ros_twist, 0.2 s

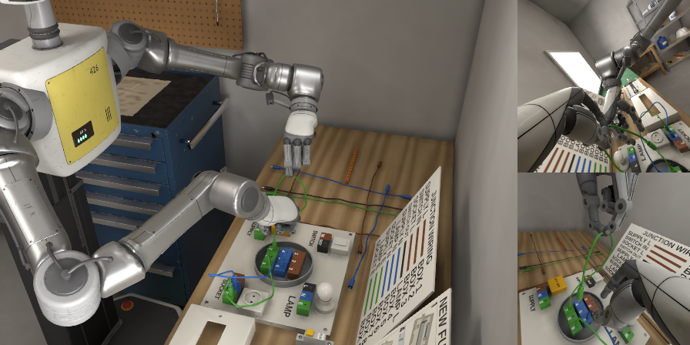R 602 -17 184, -22 29 -93, 79 62 1, 14, tips 15 29 135, 16 72 135, 7 47 80, -11 43 71. L 622 47 296, 7 -33 -94, -20 92 -34, 0, tips 19 -47 123, 21 -58 125, 7 -49 68, -11 -47 60. Base. Camera 912 -895 966, -30 77 -56, 94 35 -3

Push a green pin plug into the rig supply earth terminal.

right_twist: {linear: {x: 0.004, y: -0.046, z: 0.028}, angular: {x: -0.01, y: 0.02, z: -0.04}}
right_gripper: {position: 0.014}
right_thumb: {thumb_x: 0.000, thumb_y: 0.000, thumb_z: 0.000}
right_index: {index_x: 0.000, index_y: 0.000, index_z: 0.000}
right_middle: {middle_x: 0.000, middle_y: 0.000, middle_z: 0.000}
right_ring: {ring_x: 0.000, ring_y: 0.000, ring_z: 0.000}
left_twist: {linear: {x: 0.008, y: -0.087, z: 0.000}, angular: {x: 0.00, y: 0.00, z: 0.00}}
left_gripper: {position: 0.000}
left_thumb: {thumb_x: 0.000, thumb_y: 0.000, thumb_z: 0.000}
left_index: {index_x: 0.000, index_y: 0.000, index_z: 0.000}
left_middle: {middle_x: 0.000, middle_y: 0.000, middle_z: 0.000}
left_ring: {ring_x: 0.000, ring_y: 0.000, ring_z: 0.000}
cmd_vel: {linear: {x: 0.000, y: 0.000}, angular: {z: 0.00}}
